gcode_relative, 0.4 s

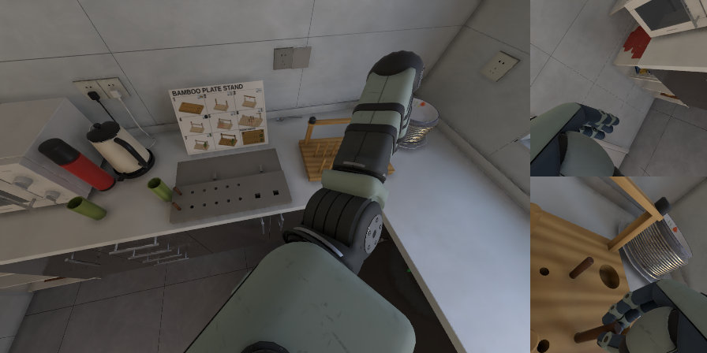R 84 -723 897, -1 0 -100, -3 -100 0, 5, tips 12 30 104, 20 47 105, 5 47 105, -8 36 48. L 411 455 1155, 0 0 -100, -82 -58 -1, 81, tips 13 10 103, 18 -89 104, 3 -89 105, -11 -90 102. Base. Head -48 56. Camera 100 -55 1501, 37 -41 -83, -74 -67 0

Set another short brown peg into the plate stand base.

T1 G91 G1 X1.4 Y-0.2 Z-5.2 A0.0 B0.0 C0.0 S0.0
